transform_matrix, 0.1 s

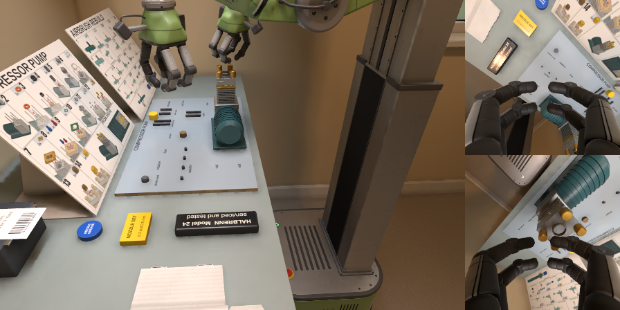R 359 -72 1016, 17 -18 -97, 67 74 -2, 21, tips 18 -18 131, 18 19 131, -18 15 130, -18 -15 130. L 490 238 1049, 0 0 -100, 65 -76 0, 15, tips 19 15 131, 18 -16 131, -18 -15 130, -18 15 130. Base. Camera 389 846 1278, -4 -83 -55, -100 5 0
right matrix: -0.722 0.670 0.171 0.359 0.646 0.742 -0.180 -0.072 -0.247 -0.019 -0.969 1.016; gripper: 0.021; thumb: 0.018 -0.018 0.131; index: 0.018 0.019 0.131; middle: -0.018 0.015 0.130; ring: -0.018 -0.015 0.130
left matrix: 0.762 0.648 0.000 0.490 0.648 -0.762 0.001 0.238 0.000 -0.001 -1.000 1.049; gripper: 0.015; thumb: 0.019 0.015 0.131; index: 0.018 -0.016 0.131; middle: -0.018 -0.015 0.130; ring: -0.018 0.015 0.130
base: 0.000 0.000 0.000

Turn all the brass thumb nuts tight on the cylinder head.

right matrix: -0.936 0.309 0.170 0.360 0.299 0.951 -0.081 -0.066 -0.187 -0.025 -0.982 1.018; index: 0.018 0.018 0.131; middle: -0.018 0.017 0.130; ring: -0.018 -0.018 0.130
